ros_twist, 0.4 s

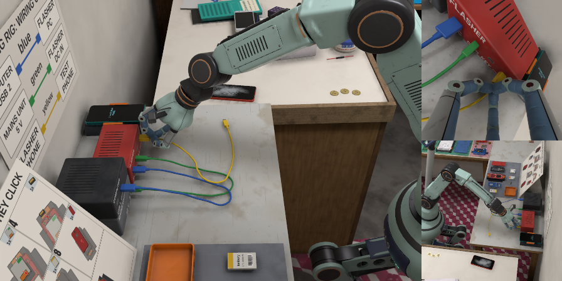R 623 -187 830, 61 -8 -79, 18 -96 23, 0, tips 0 -6 133, 7 4 130, -6 7 133. Camera 497 613 1535, -1 -74 -67, -100 7 -5

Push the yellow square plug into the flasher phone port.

twist: {linear: {x: -0.001, y: 0.001, z: 0.001}, angular: {x: 0.00, y: 0.00, z: 0.00}}
gripper: {position: 0.011}
thumb: {thumb_x: 0.000, thumb_y: -0.054, thumb_z: 0.027}
index: {index_x: 0.040, index_y: 0.022, index_z: 0.035}
middle: {middle_x: -0.057, middle_y: 0.030, middle_z: 0.042}
